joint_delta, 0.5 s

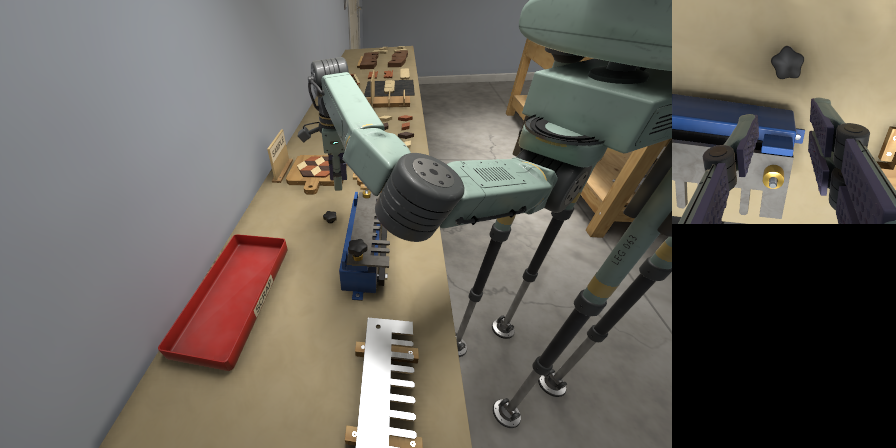R joints -15 105 73 108 71 100 -75, 561 -296 148, 0 -1 -100, -37 -93 0, 38. Torso joints 616. Base. Camera 776 344 565, -22 -73 -65, -93 36 -8

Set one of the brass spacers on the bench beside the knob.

R447509462627452484568500 T501
